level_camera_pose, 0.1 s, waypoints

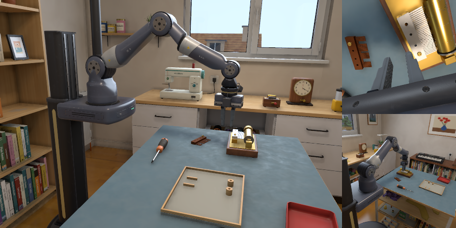R 244 315 1064, 1 100 0, 91 -1 -42, 26. Base. Camera 422, 0 26 97, 100 -2 0
R561579516501600500591499458026 B500500500

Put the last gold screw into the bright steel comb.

R558580520500600500598500517026
